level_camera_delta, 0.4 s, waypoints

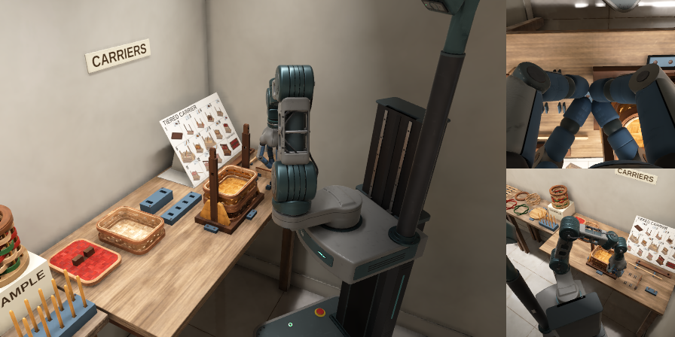R 90 690 1267, 0 100 0, -96 0 -29, 10, tips 0 -16 154, 12 0 152, 0 14 152, -11 0 152. Base. Camera 1646, 1 49 87, 100 -2 0

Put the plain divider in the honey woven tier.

R496558646500497500520t500491504i512500506m500511506r487500506 B500500500
